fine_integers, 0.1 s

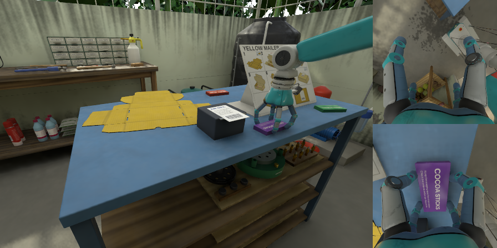R 473 -549 20, 0 -1 -100, -69 73 0, 82, tips 0 -50 123, 43 0 123, 0 45 123, -47 0 123. L 416 210 293, 0 0 -100, 0 -100 0, 126, tips 0 73 123, 73 0 123, 0 -73 123, -73 0 123. Base. Head -28 26. Camera 158 -43 271, 79 -42 -44, -47 -88 0
47284,-54887,2013,11565,-29139,118,8215,0,-5014,12301,4293,0,12311,0,4541,12312,-4717,0,12306,41649,20958,29290,31414,-10,-23,12610,0,7273,12312,7279,0,12309,0,-7277,12310,-7280,0,12308,0,0,0,-4888,4533

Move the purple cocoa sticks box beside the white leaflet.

47287,-54888,2047,11562,-29141,118,8774,0,-5366,12302,4642,0,12311,0,4889,12313,-5068,0,12306,41657,20966,29287,31414,-11,-7,12610,0,7273,12312,7279,0,12309,0,-7277,12310,-7280,0,12308,-7,0,0,-4883,4533
